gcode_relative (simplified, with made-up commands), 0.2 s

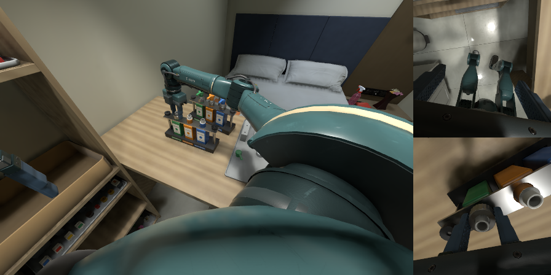R 583 -351 146, -1 4 -100, -100 -7 0, 37. L 334 112 331, 0 0 -100, 0 -100 0, 110. Base. Head -45 45. Camera 87 -57 545, 50 -50 -71, -71 -71 0

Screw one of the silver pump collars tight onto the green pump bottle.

T1 G91 G1 X0.0 Y0.0 Z0.0 A-0.1 B-0.1 C-0.1 S26.7
